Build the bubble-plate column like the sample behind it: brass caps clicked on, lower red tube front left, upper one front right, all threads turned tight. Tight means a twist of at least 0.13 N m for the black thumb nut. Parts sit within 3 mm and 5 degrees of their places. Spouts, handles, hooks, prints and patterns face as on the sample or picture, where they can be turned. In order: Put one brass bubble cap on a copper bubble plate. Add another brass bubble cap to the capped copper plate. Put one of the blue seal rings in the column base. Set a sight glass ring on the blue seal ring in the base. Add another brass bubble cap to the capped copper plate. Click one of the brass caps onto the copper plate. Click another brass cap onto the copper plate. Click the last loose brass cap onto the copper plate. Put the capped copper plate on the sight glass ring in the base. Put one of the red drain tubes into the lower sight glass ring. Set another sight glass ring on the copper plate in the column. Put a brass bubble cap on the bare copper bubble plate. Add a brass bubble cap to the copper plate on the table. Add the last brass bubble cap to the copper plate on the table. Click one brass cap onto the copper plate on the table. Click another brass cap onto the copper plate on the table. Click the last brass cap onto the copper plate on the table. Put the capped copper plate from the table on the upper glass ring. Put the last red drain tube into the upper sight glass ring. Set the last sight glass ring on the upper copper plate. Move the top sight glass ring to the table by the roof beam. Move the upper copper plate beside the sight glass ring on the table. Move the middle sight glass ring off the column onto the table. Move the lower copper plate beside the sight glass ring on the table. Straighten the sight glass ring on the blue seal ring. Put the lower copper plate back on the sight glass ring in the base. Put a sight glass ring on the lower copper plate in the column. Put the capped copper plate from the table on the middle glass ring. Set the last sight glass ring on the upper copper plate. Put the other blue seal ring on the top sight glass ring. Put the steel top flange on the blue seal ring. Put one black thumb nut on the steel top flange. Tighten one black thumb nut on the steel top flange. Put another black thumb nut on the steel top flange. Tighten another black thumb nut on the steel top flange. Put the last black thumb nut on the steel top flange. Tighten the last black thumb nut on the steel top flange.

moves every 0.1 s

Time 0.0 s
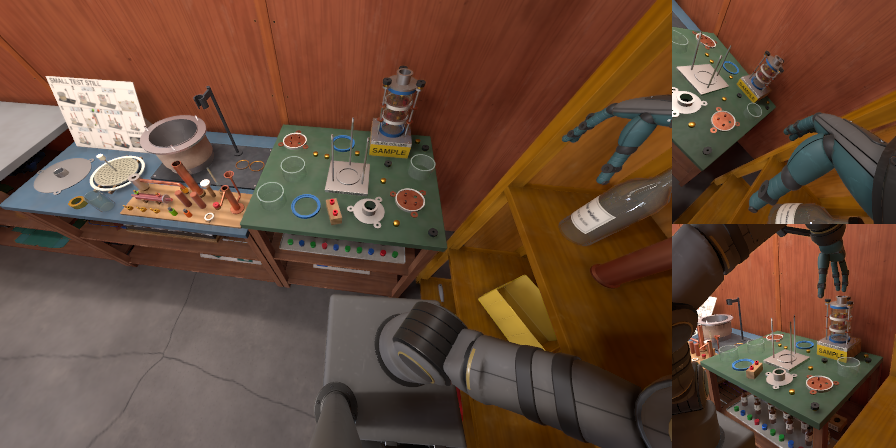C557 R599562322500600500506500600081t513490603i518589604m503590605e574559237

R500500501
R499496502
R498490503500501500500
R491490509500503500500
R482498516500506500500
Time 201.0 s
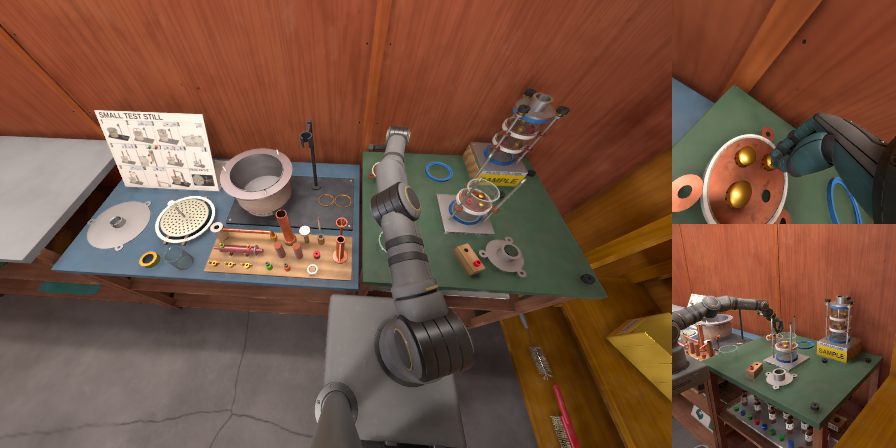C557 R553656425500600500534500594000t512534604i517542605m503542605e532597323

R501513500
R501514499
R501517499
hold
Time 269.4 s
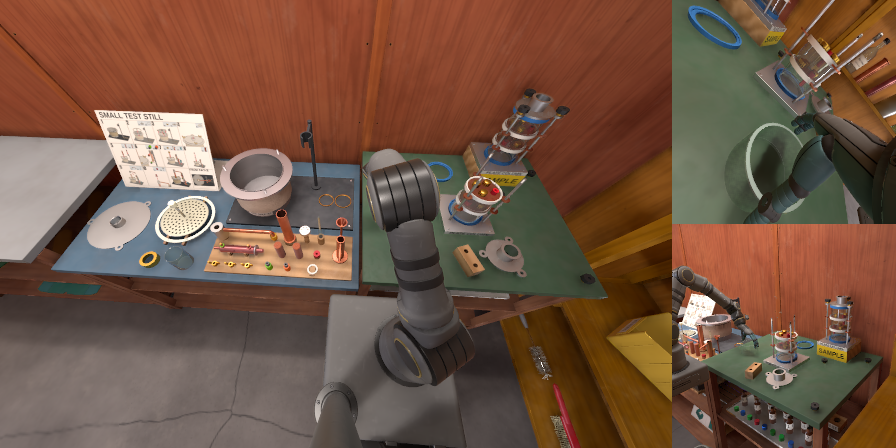C558 R555656361501600500599499483081t512473593i518605594m504602598e523562301

R501497500i500497502
R501492500500500501500
R501486500
R501483500
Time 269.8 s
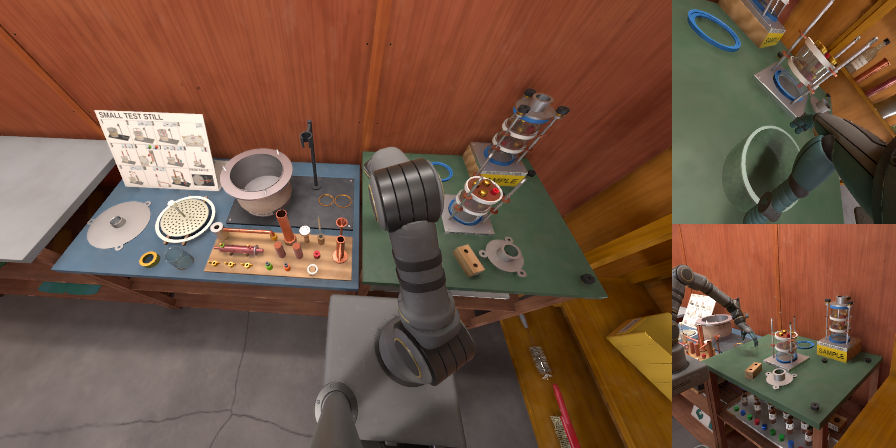C558 R555653361500600500599500483081t513476595i518602596m503603597e524560299

R501484500
R500487500
R500492500
hold
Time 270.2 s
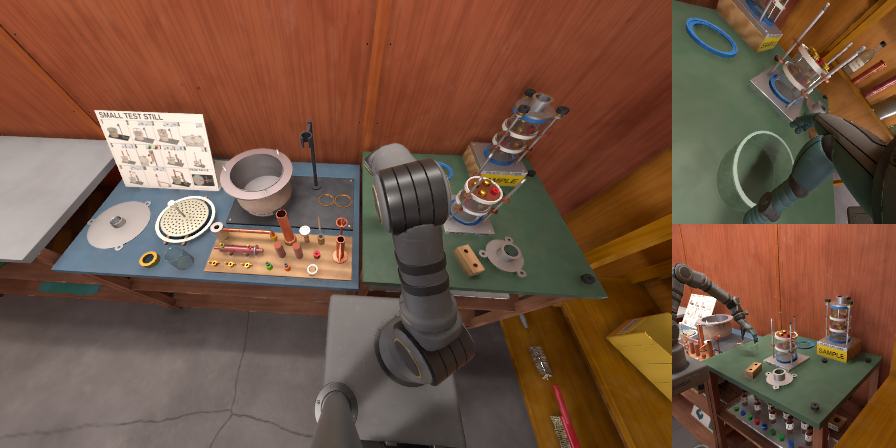C558 R555649361500600500599500483081t513476595i518602596m503603597e525559297

hold
hold
R501491501t500502502i500497503m500496503
R502481501500499500500t500508505i500491506m500491506
R507467503500495500500t500511506i500488507m500488507
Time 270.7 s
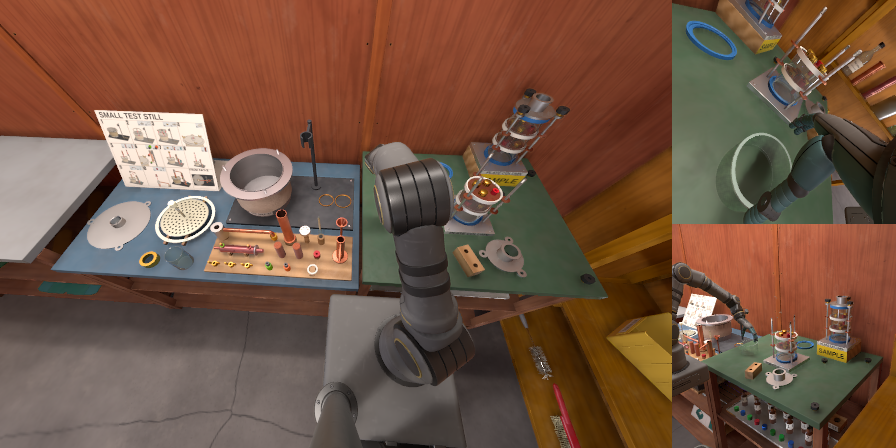C558 R555646361500600500599500484081t513479597i517599598m504599600e525558296

R513458504500491500500t500509505i500487507m500488505
R523451506500486500500t500506503i500494503m500495503
R531449507500482500500t500505502i500496502m500496501
R539450508500480500500t500503501i500501499
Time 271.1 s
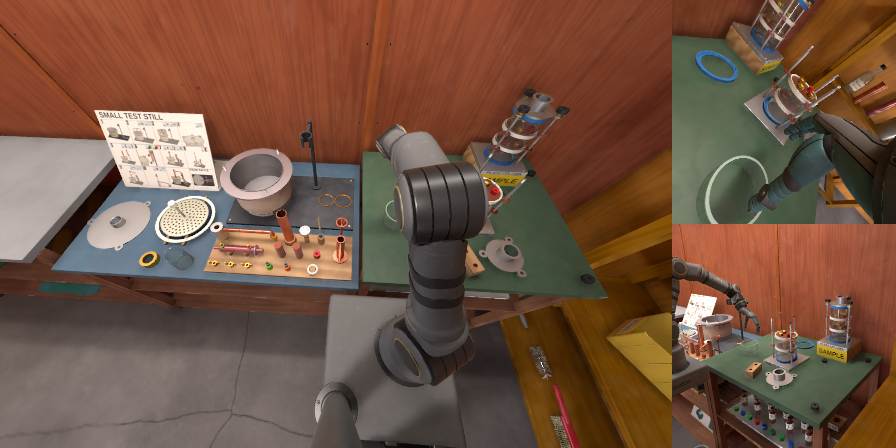C558 R560632363500600500600500495081t513487602i517589604m504589605e531552289

R545453507500479500500t500505501i500499500m500496500
R549457506500479499500t500500501m500498500
R551460504500478499500t500502501i500499500
R553464502500478499500
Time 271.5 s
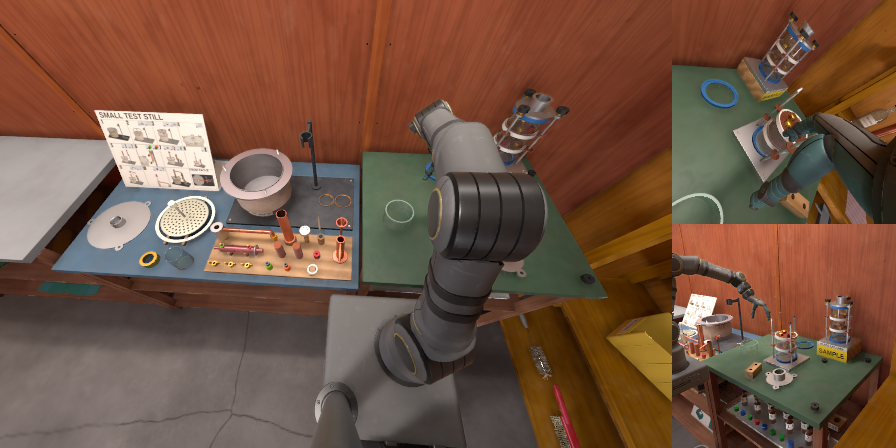C558 R578614365500600500597500524081t513491604i517584606m504586605e538548282

R553467501500478500500
R553472500500479500500
R550478500500479500500
R547485499501479499500
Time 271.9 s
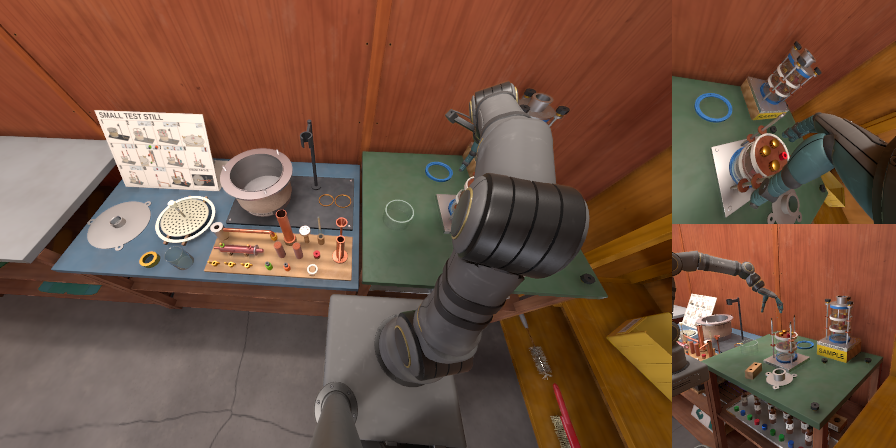C558 R594604365500600500589500546079t513492604i517583606m504586605e543547279

R542492499501478499500
R536502500500478499500
R530513501500478500500
R523526502500480500500
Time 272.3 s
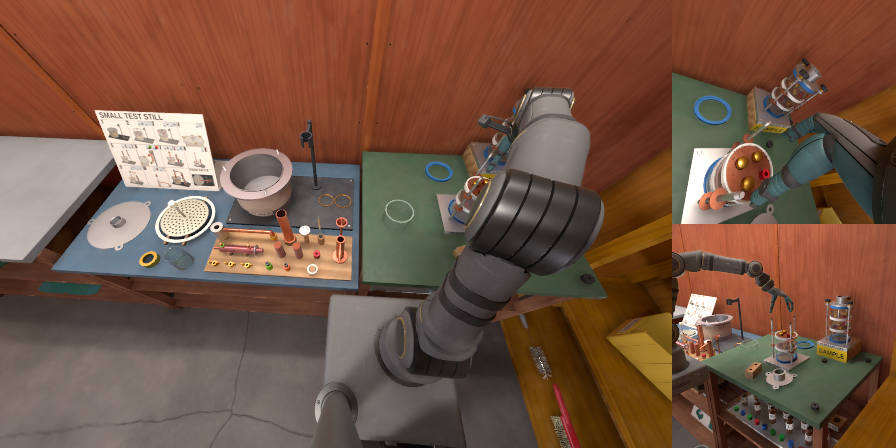C558 R610603365501600500571499570079t513493604i517583606m504586605e548548281

R517536502500481500500
R510540502500485499500
R505538502500490499500
R502529501501494500500
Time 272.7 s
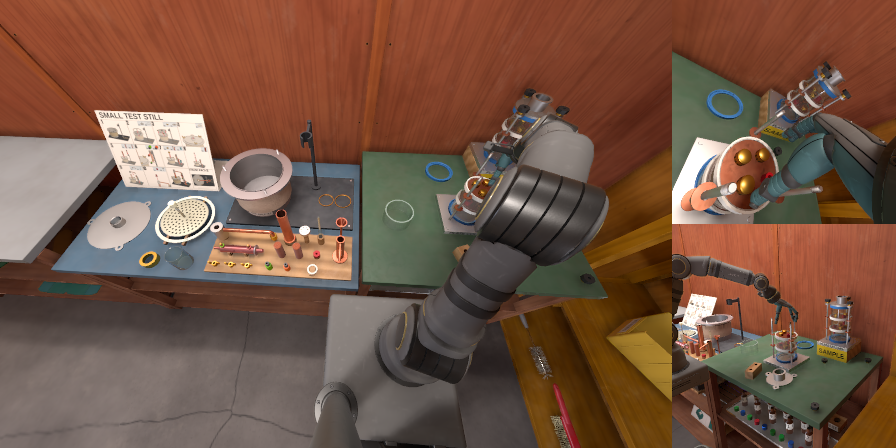C558 R614616366501600501557499582079t513493604i517583606m504586605e553550284

R500521500
hold
R500505500
hold
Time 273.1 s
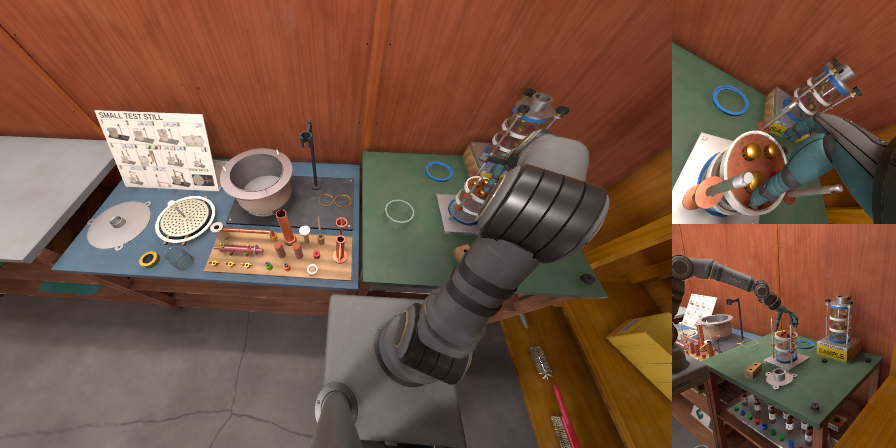C558 R615621366500600501555498584079t513493604i517583606m504586605e554550285

hold
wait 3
R500504500499499501500
R500510501498499503500
R500514501498499503500
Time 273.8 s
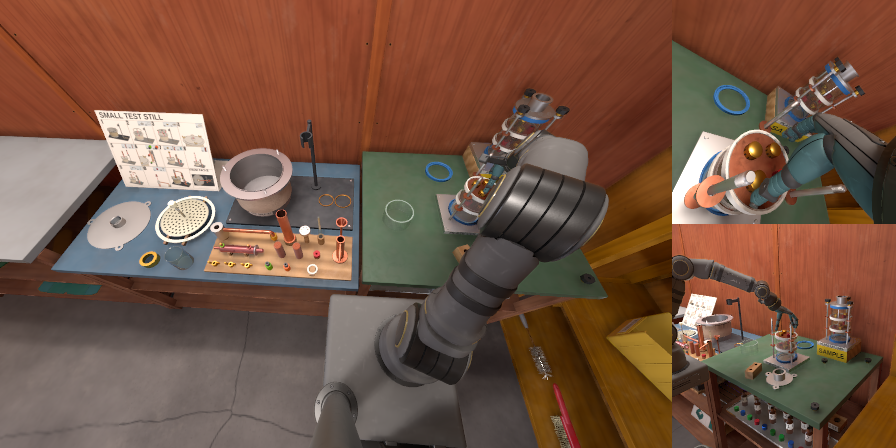C558 R614623366499600500554500584079t513493604i517583606m504586605e555551286

R500514501498499503500
R501511500
R501509500
hold
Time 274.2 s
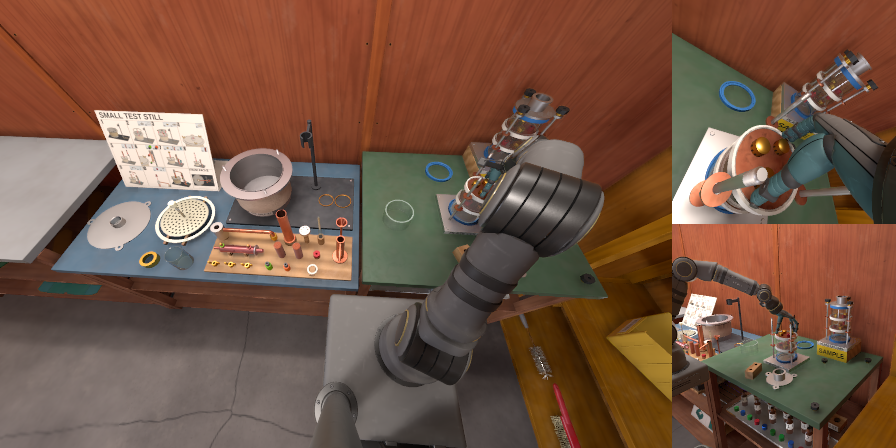C558 R614627366497600499553503585079t513493604i517583606m504586605e556552288

R500503500
hold
hold
hold
R500501500t500503500i501502499m500497500
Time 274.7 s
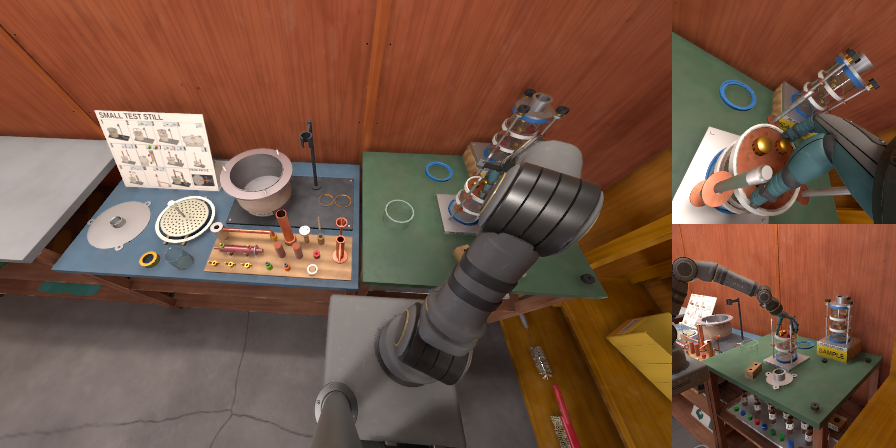C558 R614628366497600499553503585079t513493604i517583606m504586605e557552288

R500502500t500505500i501500499m500495500
R500503500t500505500i500500499m500495500
Rt500505500i500505499m500495500
Rt500499500i500506498m500495500
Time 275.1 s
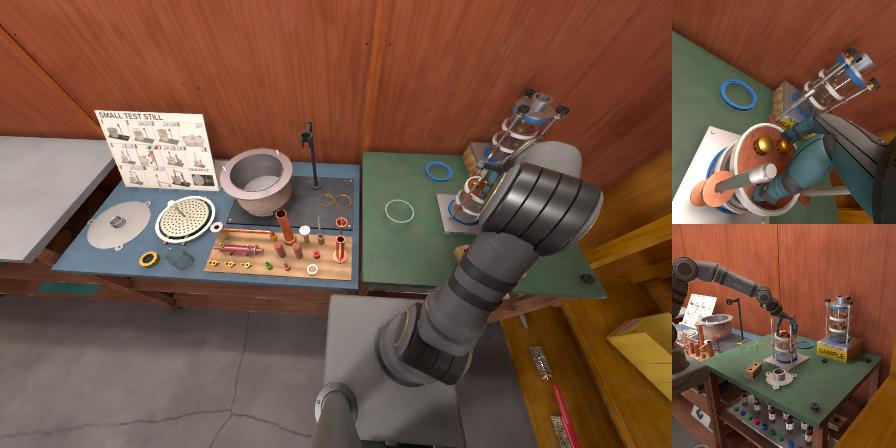C558 R614629366497600499553503585072t513497604i518582607m504581605e557552288

Rt500499500m500495500
Rt500506501i500501500m500499501
Rt500514501i500497500m500498500
Rt500520501i500493501m500496500
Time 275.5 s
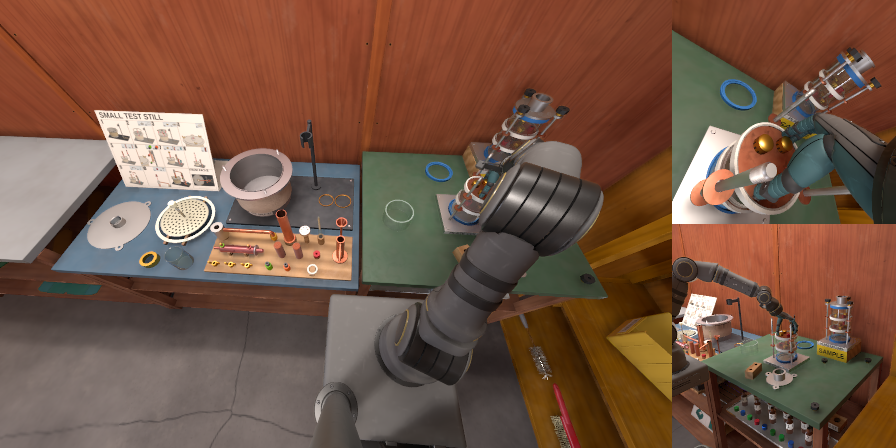C558 R614629366497600499553503585070t513499605i518582606m504581605e557552288

Rt500518501i500492502m500493500
Rt500518500m500491499
Rm500491500
Rt501517500i499493501
hold
R501499501
R501497501t501518500
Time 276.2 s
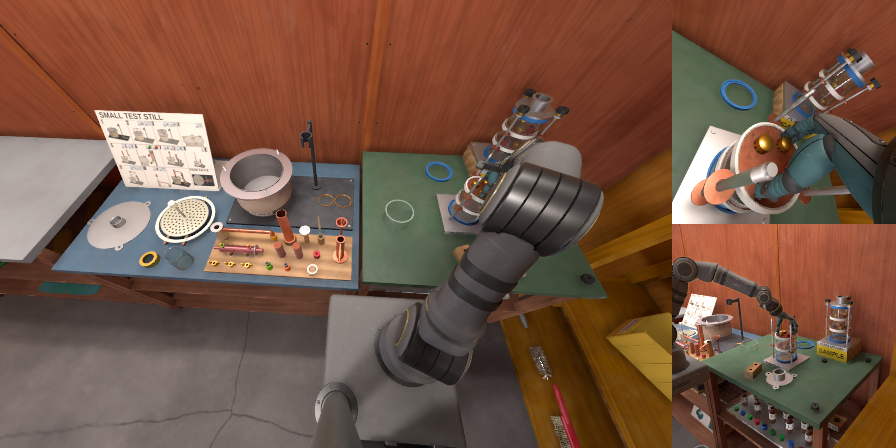C558 R614629366497600499553503585068t513500605i518580607m503580605e557552288

R500494501i499495501
R500492501
R500491501
R501491500i499494501
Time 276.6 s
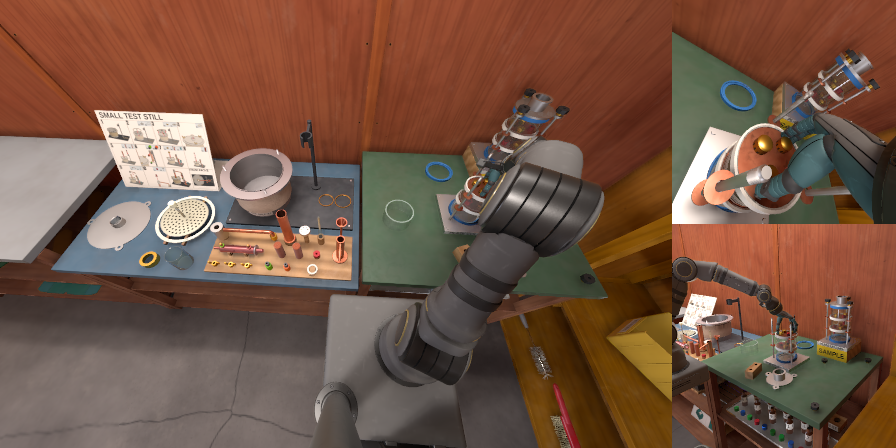C558 R614627366496600499553503585068t513500605i518581607m503580605e556552287

R501493500
hold
Ri498494501
hold
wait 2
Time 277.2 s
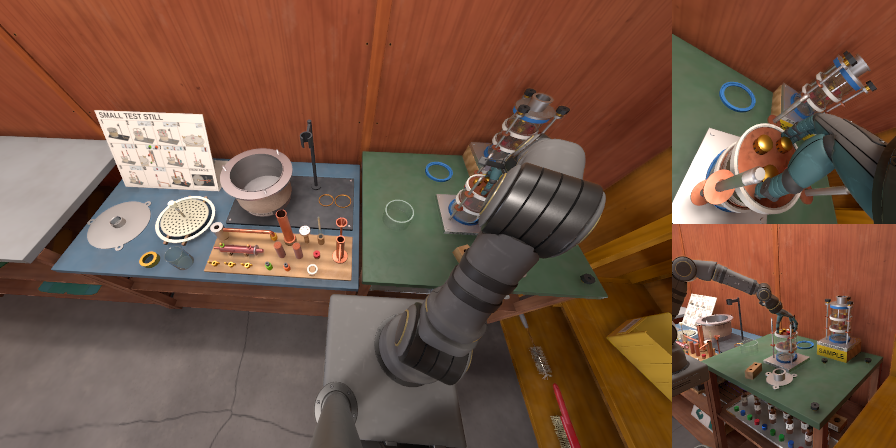C558 R614626366497600499553503585068t513500605i518581607m503580605e556552287

Rm501492499
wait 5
R500494500503500499500
R500491499505500499500
R500487498506500499500m501492500
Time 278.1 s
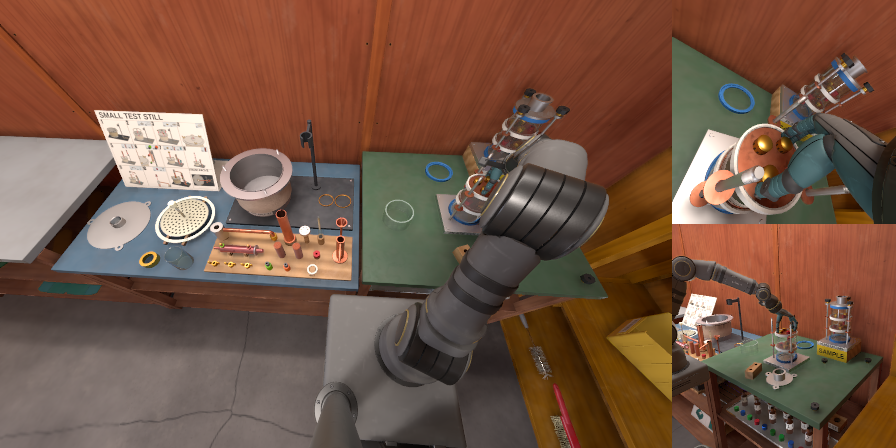C557 R613624366497600500552501585068t513500605i518581607m503580605e555550286

R500485498505500500500
R500483499t501517500m501491500
R500481500
R500480500
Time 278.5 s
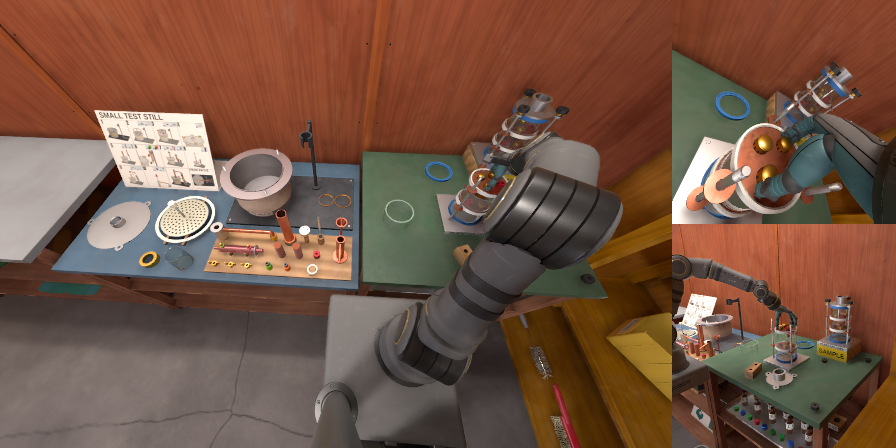C558 R614621365497600506553497585068t513500605i518581607m503581605e555550283

R500479500
R500479500
R500479500
R500480500
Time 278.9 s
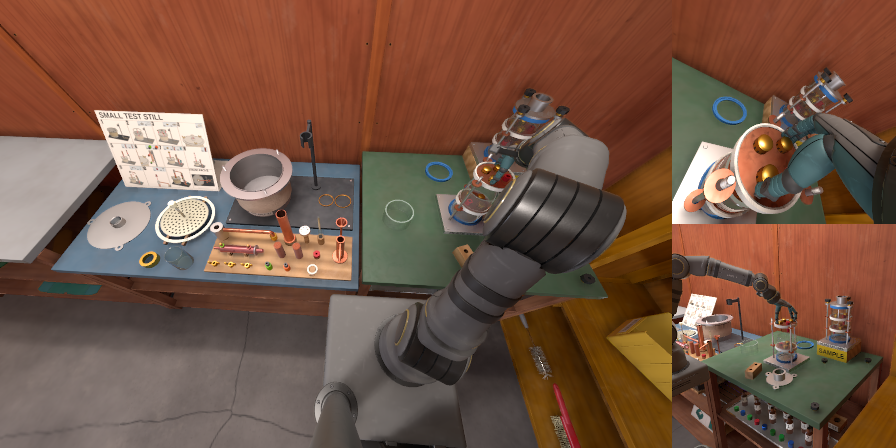C558 R614614365497600506553497585068t513500605i518581607m503581605e554549281

R501480500
R500479500
R501478500t500517500
R500475500
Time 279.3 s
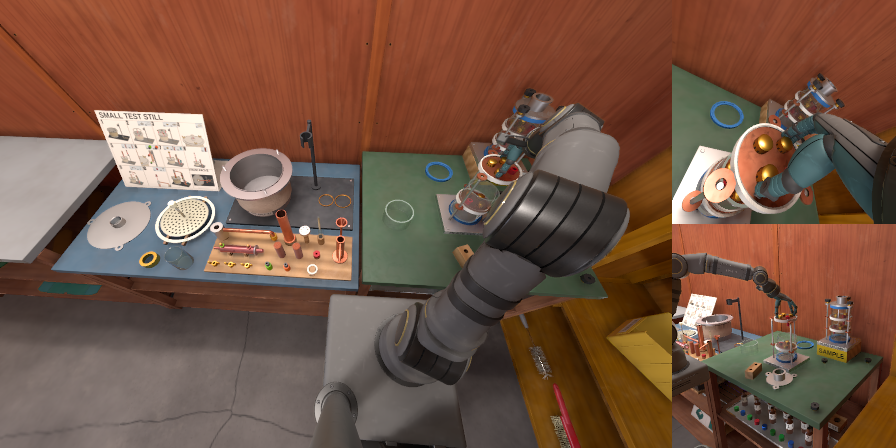C558 R614606365497600505553497585068t513500605i518581607m503581605e553548280

R500474500
R500476500
R500481500
hold
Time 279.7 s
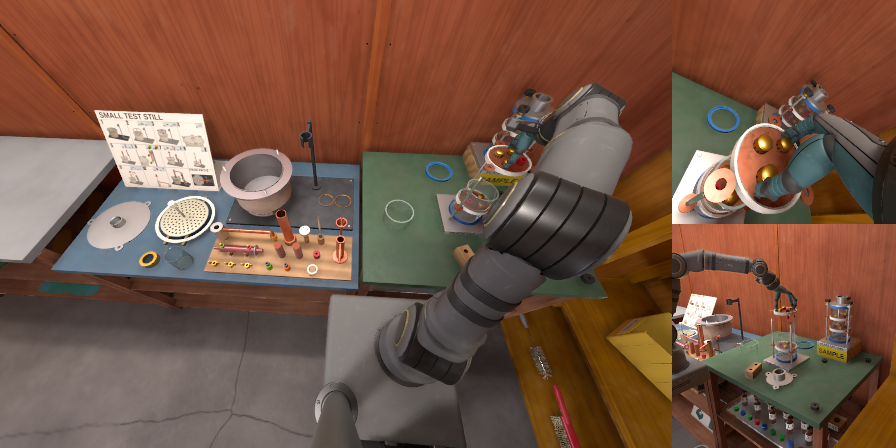C558 R614598365497600506553497585068t513500605i518581607m503581605e553548280

R500494500
hold
R500498500
Rt499517500
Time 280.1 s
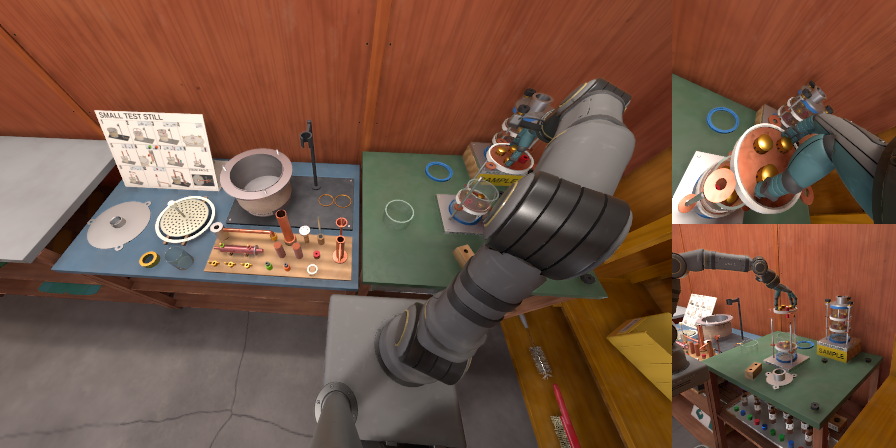C558 R614597365497600505553497585068t513500605i518581607m503581605e553548280

hold
hold
Rm502491500
hold
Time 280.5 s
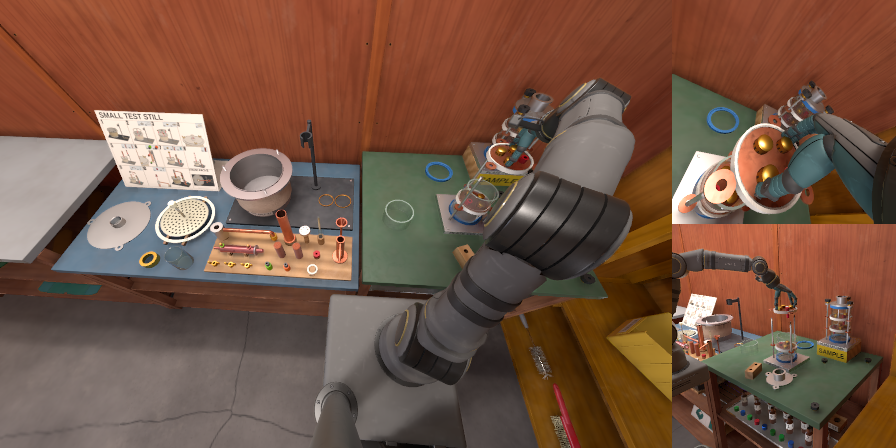C558 R614597365497600506553497585068t512501605i518581607m503581605e553548280

R495495501500501500500
R489491502500502500500
R476489504500503500500t501516500
R463491506500504499500
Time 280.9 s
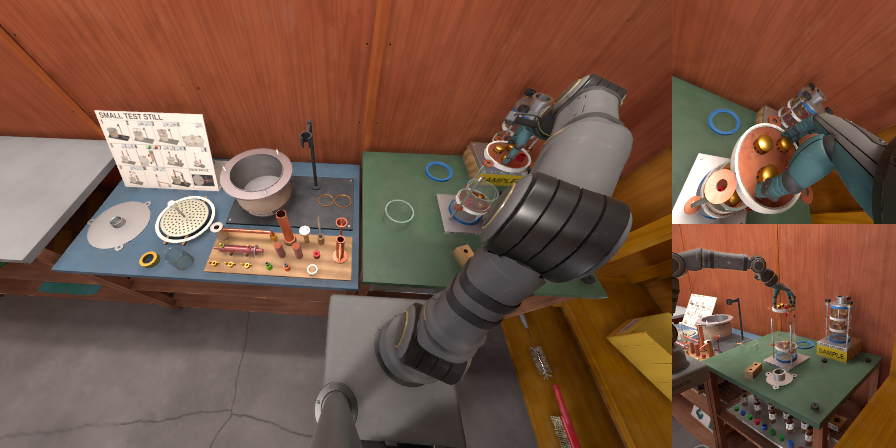C558 R611595366497600505555497584068t512501605i518581607m504581606e551547279

R450495506500504500500
R442500505
R439505502
R439509501t500517500
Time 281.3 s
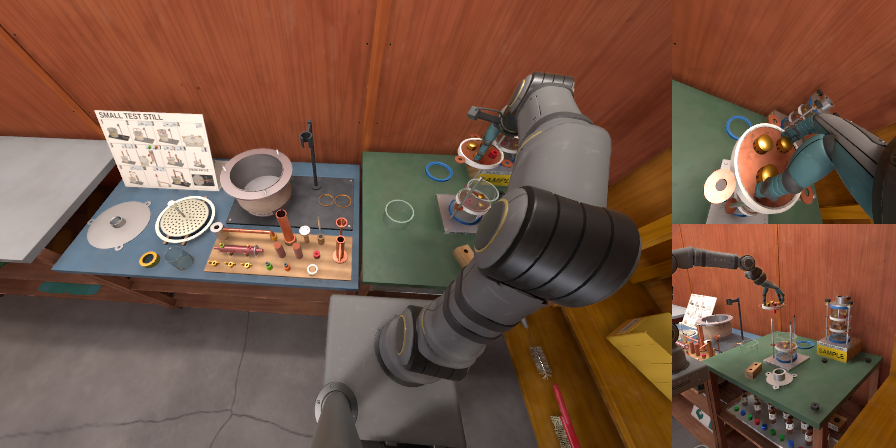C558 R592595368498600506557497582068t513500605i518581607m504581606e546545272

R440515498500499500500
R442521495500498500500
R446528491m501491499
R451534489500497500500
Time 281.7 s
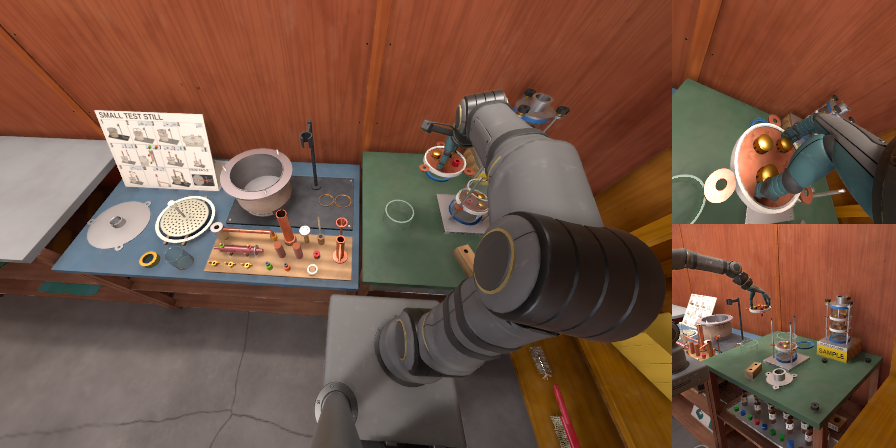C558 R571603367498600506556496583068t513501605i518581607m504581606e543544265

R458541488
R464547488500497501500
R473550489m501491500
R481552491
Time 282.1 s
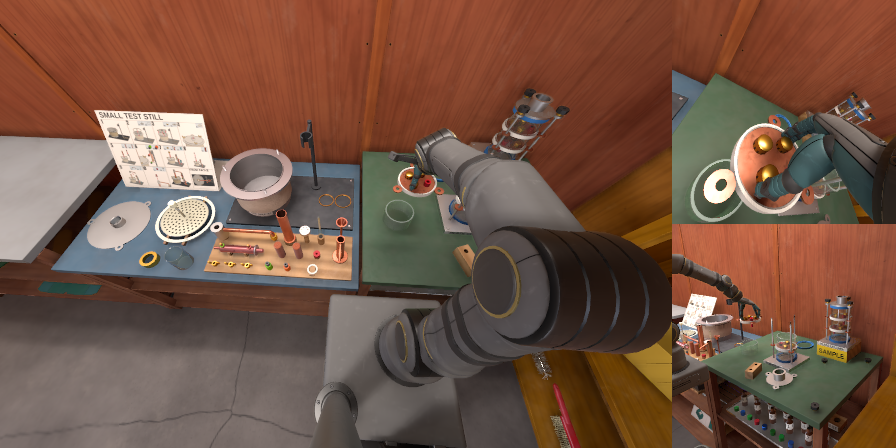C558 R558616363498600506554496584068t513500605i518581607m504581605e542544263

R489547494
R494541496500500500500
R497530498
R499521499
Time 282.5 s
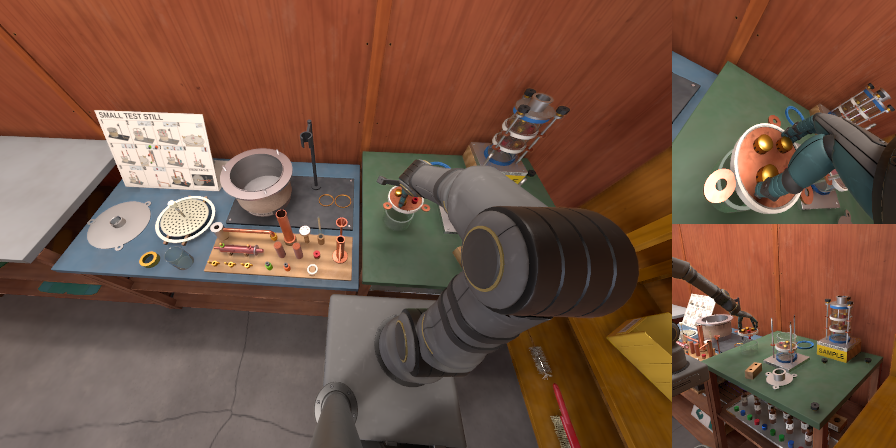C558 R554634361498600506553496585068t513501605i518581607m504581605e541544269

R500511500
hold
hold
hold
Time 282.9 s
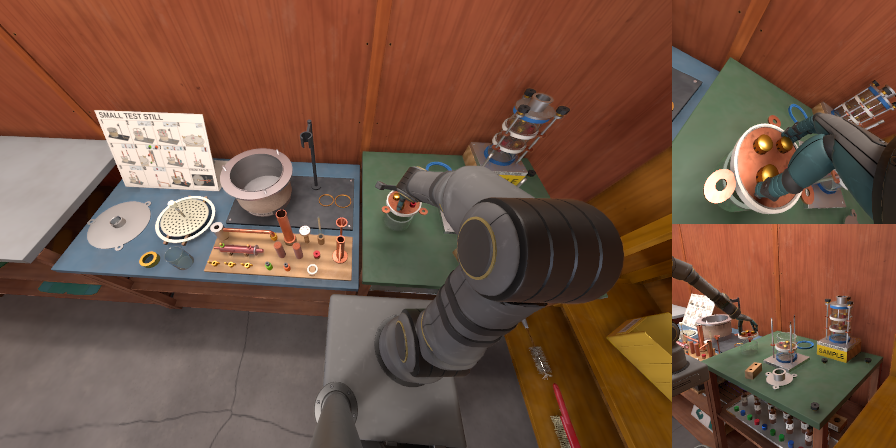C558 R554638361498600506553496585068t513501605i518581607m504581605e541545271

hold
hold
hold
hold
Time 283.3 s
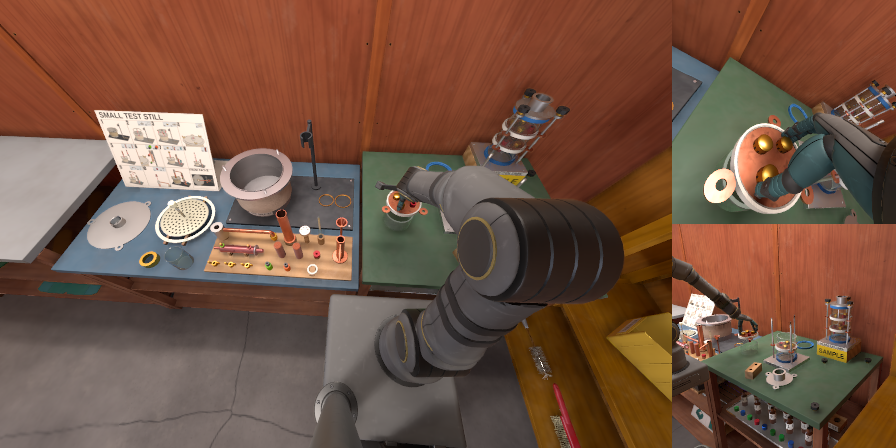C558 R554637361498600506553496585068t513501605i518581607m504581605e541545271

hold
hold
hold
hold
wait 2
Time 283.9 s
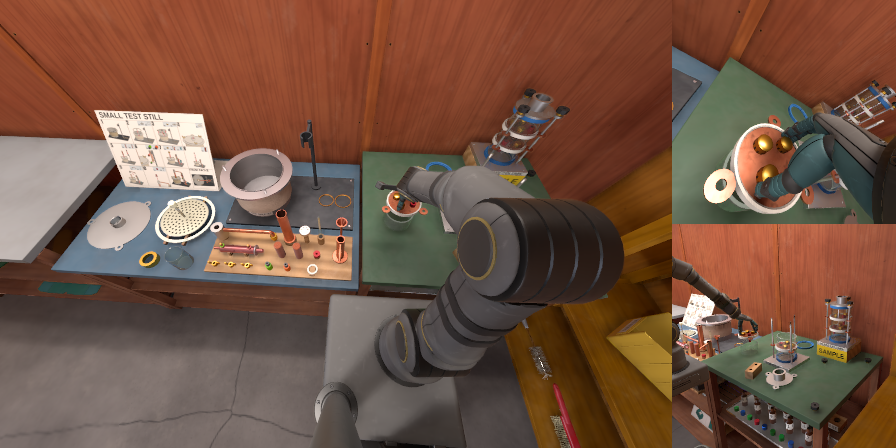C558 R554637361498600506553496584068t513501605i518581607m504581605e541545271

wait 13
R500506500
R500513500500499501500
R500520500
R500521500
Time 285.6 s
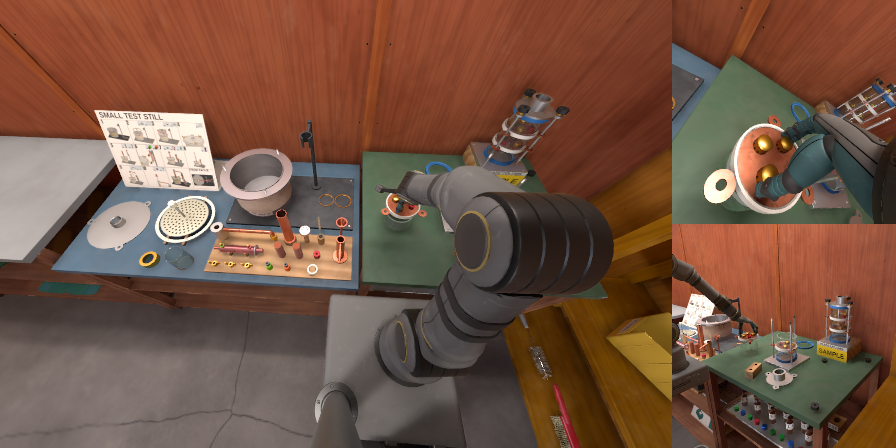C558 R554641361497600506553497585068t513501605i518581607m504581605e541545274

R500519500
R500515499
R500510500
R500506500
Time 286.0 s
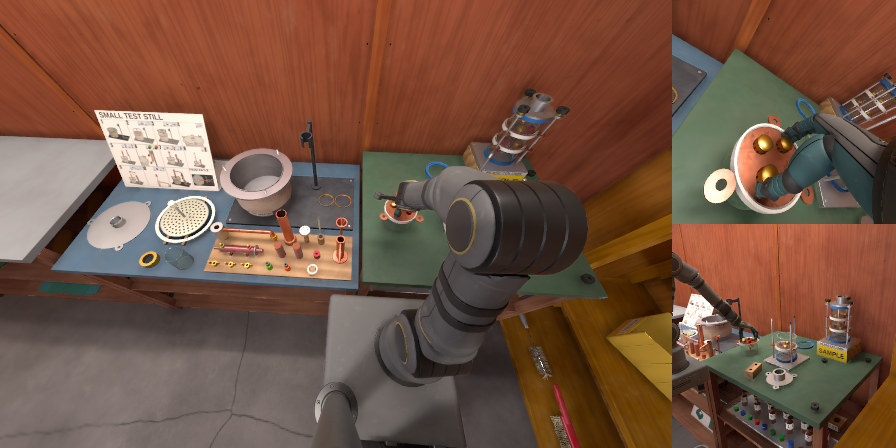C558 R554648360497600506553497585068t513501605i518581607m504581605e541547278

R500503500
hold
hold
hold
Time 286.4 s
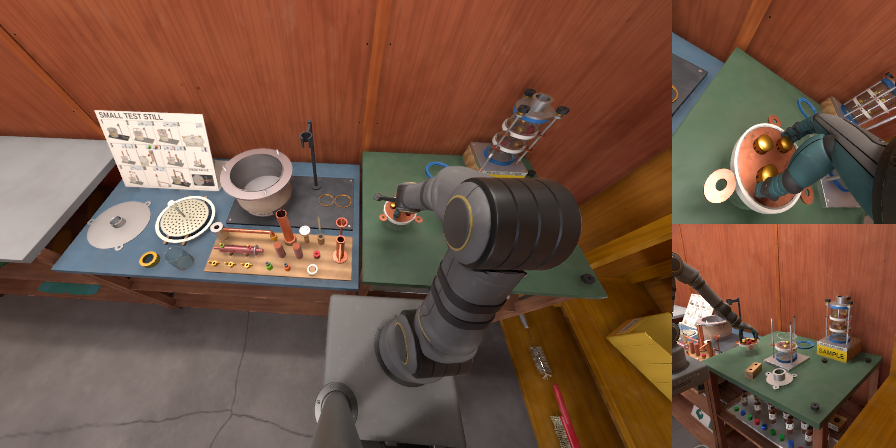C558 R553649360497600506553497585068t513501605i518581607m504581605e541547279

R501499500
R501500500
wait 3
Rt500509501i499496501m501495500
Rt500501500i500499500m500499500
Rt500499500i500501500m500501500
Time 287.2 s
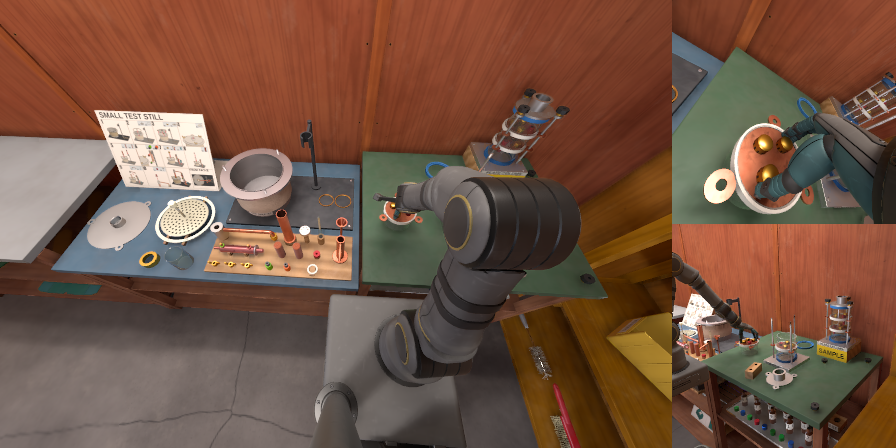C558 R554649360497600506553497585070t513499605i518582606m503581605e541547279

Rt500499500i500501500m500502500
Rt500499500i500503499m500503500
Rt500499500i500503499
Rm500502500
hold
R501496500i500503499
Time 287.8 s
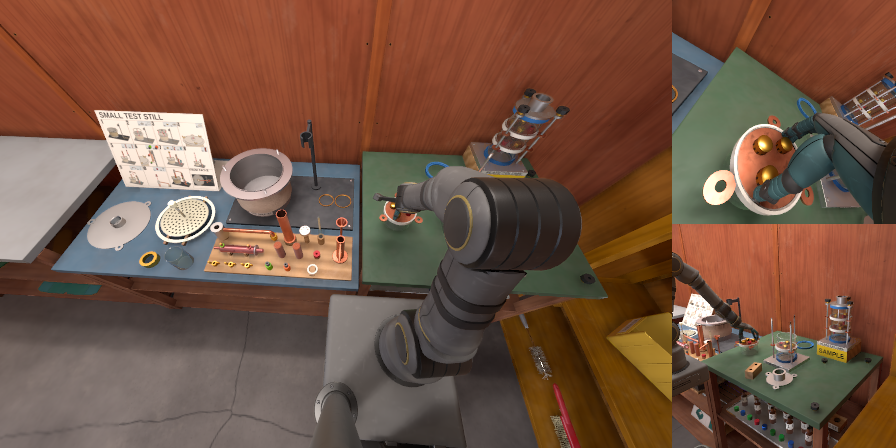C558 R554649361497600506553497585075t513497604i518583606m503585605e541547279

R500489500
R500483500
R500482500t500498500i500502499
R501486500t500497500
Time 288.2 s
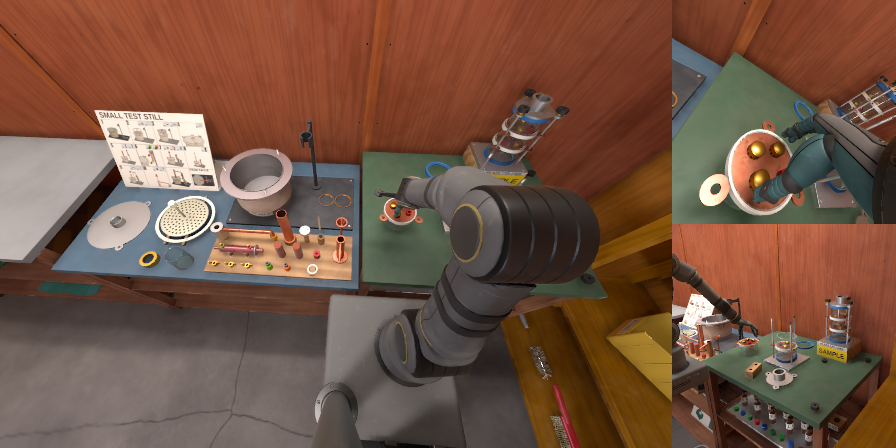C558 R553644360497600506553496585075t513496604i518582606m503585605e541546276

hold
hold
hold
R500500501
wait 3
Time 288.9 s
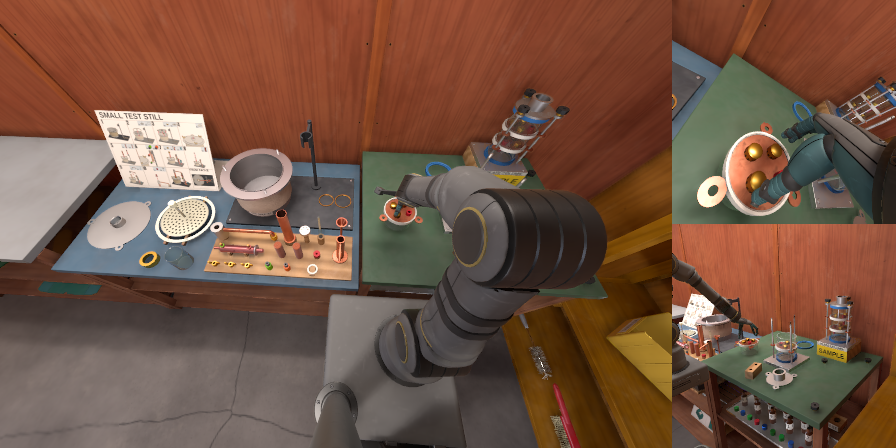C558 R554642361497600506553497585077t513494604i518581607m503585605e541546275

R501490500t500495498i500509497m500506499
R502479500500501500500t500490495i500514494m500511496
R508464499500502500500t500485493i500519491m500516493
R516455498499503500500t499484492i500518490m500515492
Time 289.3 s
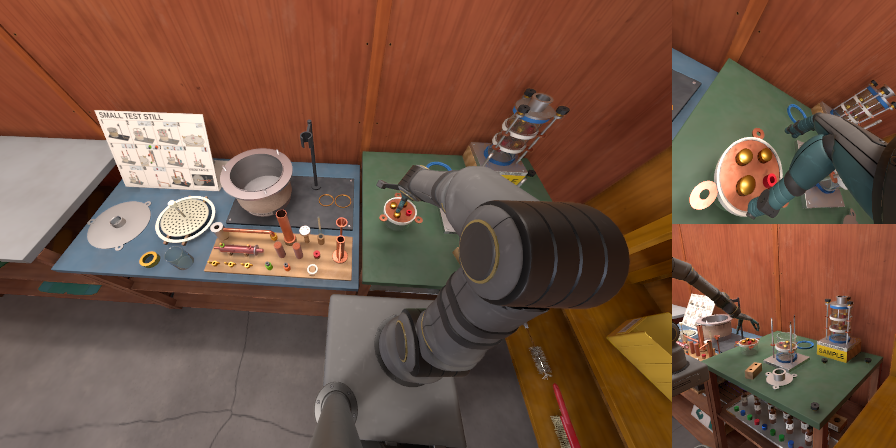C558 R555634360497600506554496584081t513482599i517594602m503597601e542545270

R529450497499504500500t498489494i500514491m500510494
R540450496499505500500i500510493m500505496
R549455496499506499500t500498498i500506494
R555461497498507499500t502499499
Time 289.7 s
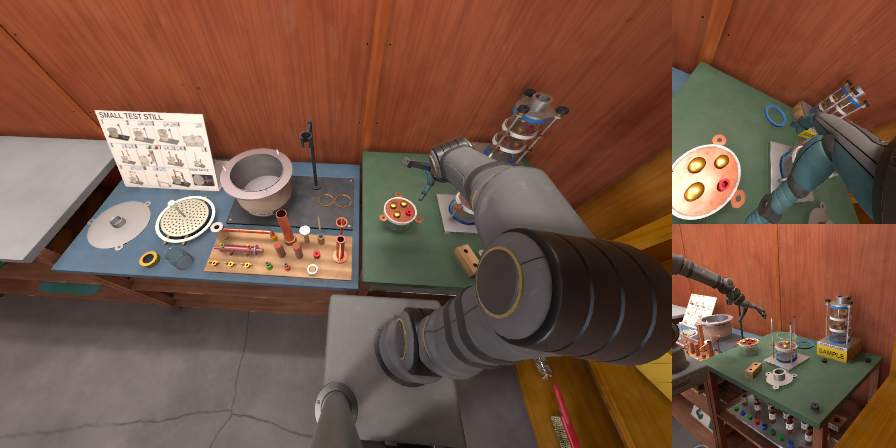C558 R569617359498600505559497581081t511474595i517604596m503605596e542544262

R560468499498507499500
R563474501498507499500i500500499
R566480503498506499500
R566486506498505499500
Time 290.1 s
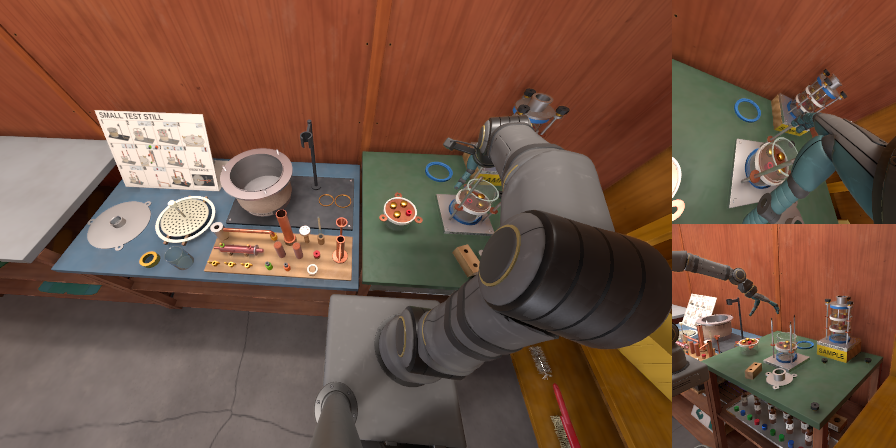C558 R591608359499600503566499576081t513474594i517605594m503605595e544544265

R564496511498501499500
R558507515498498499500
R546522516499494499500
R533534515499493499500
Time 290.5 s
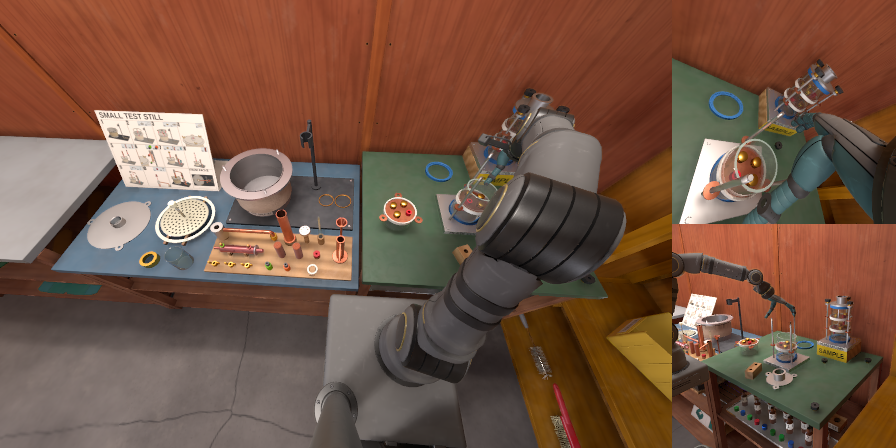C558 R610612363499600500563500577081t513474594i517605594m503605595e550547279

R519541511499493499500
R509540507
R502532503500497499500
R500522501
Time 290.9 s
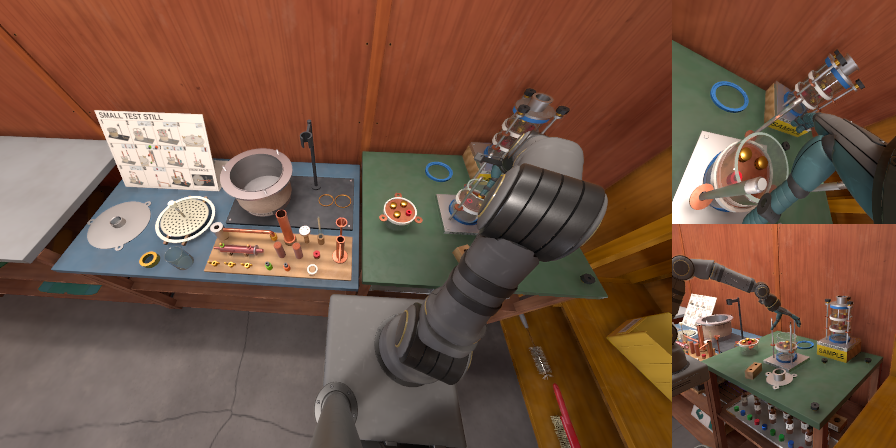C558 R614625366500600499559501581081t513474594i517605594m503605595e554551286

R500512500
hold
hold
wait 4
R501506502
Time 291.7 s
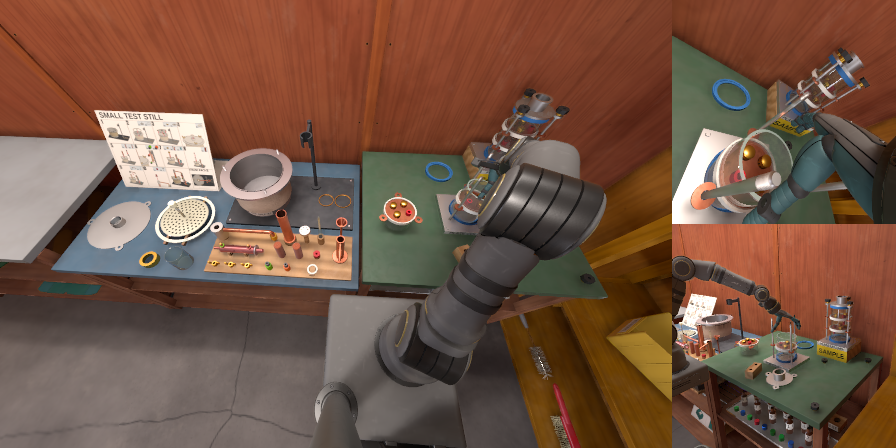C558 R614627366500600500559500581081t513474594i517605594m503605595e555551286

R501513503
R501519503
R500519502
R500517501
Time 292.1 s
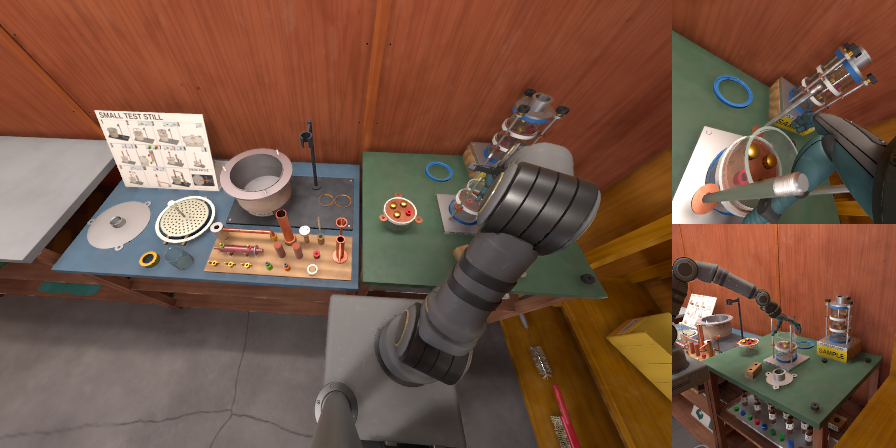C558 R614632366500600500559500581081t513474594i517605594m503605595e556553288

R500514501
hold
R500503500
hold
